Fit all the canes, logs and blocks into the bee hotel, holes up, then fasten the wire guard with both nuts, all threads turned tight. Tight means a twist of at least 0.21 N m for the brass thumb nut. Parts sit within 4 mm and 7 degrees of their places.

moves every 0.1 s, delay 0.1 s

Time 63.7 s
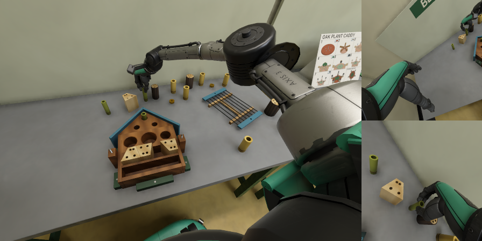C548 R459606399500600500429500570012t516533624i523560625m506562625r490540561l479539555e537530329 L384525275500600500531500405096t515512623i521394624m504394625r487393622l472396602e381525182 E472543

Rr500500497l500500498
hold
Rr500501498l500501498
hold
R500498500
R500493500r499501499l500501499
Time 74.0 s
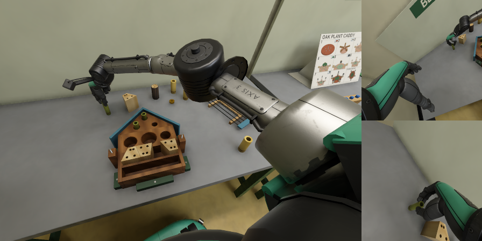C548 R420606373500600500428500569013t515533624i523559624m506562625r491540558l479540553e511535320 L384525275500600500531500405096t515512623i521394624m504394625r487393622l472396602e381525182 E472543

R500496500t500509498r499501499l500501499
R500489500
R500475500i500497499r500501499
R501459500t500509497r500501499e507476504
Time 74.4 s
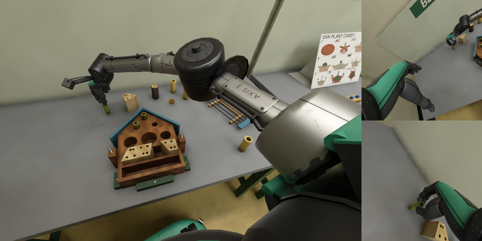C548 R419604373500600500428500569013t515533624i523559624m506562625r490541557l478542551e511534320 L384525275500600500531500405096t515512623i521394624m504394625r487393622l472396602e381525182 E472543

R505446497m500493497e513467506
R513440494t500510497r500501499e523462508
R527449488e538461511
R544469481
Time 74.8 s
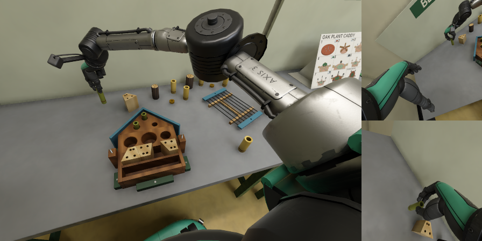C548 R422584372500600500428500570012t515533624i524559624m506562625r490542556l478542551e517522323 L384525275500600500531500405096t515512623i521394624m504394625r487393622l472396602e381525182 E472543

R557487475
R563496472
R565499471e567483500
R565501471
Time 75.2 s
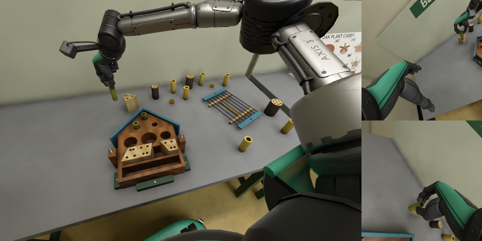C548 R442576363500600501428499570012t515533624i524559624m506562625r490543556l478542551e542511327 L384525275500600500531500405096t515512623i521394624m504394625r487393622l472396602e381525182 E472543

R564503471
R563508472
R554515477
R537526484e532513492
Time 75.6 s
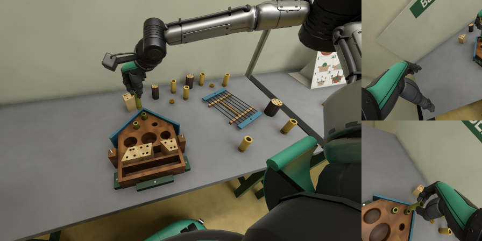C548 R468577351499600500428499570012t515533624i524559624m506562625r490543556l478542551e569509324 L384525275500600500531500405096t515512623i521394624m504394625r487393622l472396602e381525182 E472543

R519529491500500499500e514510497
R507523496
R501514499
R500506501
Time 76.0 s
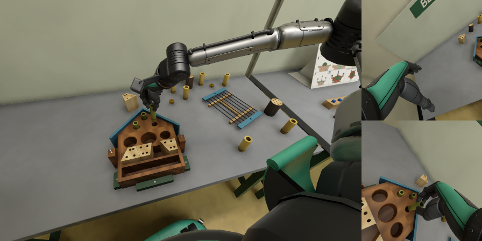C548 R478586347500600500428500570012t515533624i524559624m506562625r490543556l478542551e577513322 L384525275500600500531500405096t515512623i521394624m504394625r487393622l472396602e381525182 E472543

R501504500
hold
hold
hold
